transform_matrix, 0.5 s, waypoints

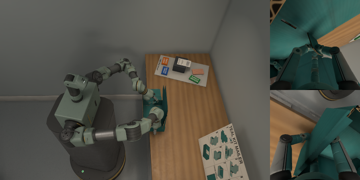R 510 84 872, 0 0 -100, -20 98 0, 6, tips 0 -22 141, 8 -2 139, -1 -3 142. L 489 304 906, 63 5 -77, -9 100 -1, 0, tips 0 9 146, 5 -4 145, -4 -3 145. Base. Camera 509 -607 2356, -12 56 -82, 98 21 0
right matrix: -0.980 -0.198 0.004 0.510 -0.198 0.980 0.004 0.084 -0.005 0.003 -1.000 0.872; gripper: 0.006; thumb: 0.000 -0.022 0.141; index: 0.008 -0.002 0.139; middle: -0.001 -0.003 0.142
left matrix: -0.770 -0.085 0.632 0.489 -0.069 0.996 0.050 0.304 -0.634 -0.005 -0.773 0.906; gripper: 0.000; thumb: 0.000 0.009 0.146; index: 0.005 -0.004 0.145; middle: -0.004 -0.003 0.145
base: 0.000 0.000 0.000

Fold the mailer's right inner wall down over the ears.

right matrix: -0.980 -0.199 0.002 0.509 -0.199 0.980 0.004 0.084 -0.003 0.004 -1.000 0.872; gripper: 0.027; thumb: 0.000 0.000 0.132; index: -0.021 -0.012 0.118; middle: 0.034 -0.020 0.110
left matrix: -0.773 -0.088 0.628 0.489 -0.070 0.996 0.055 0.305 -0.631 -0.002 -0.776 0.904; gripper: 0.039; thumb: 0.000 -0.019 0.125; index: -0.026 0.015 0.114; middle: 0.029 0.017 0.111
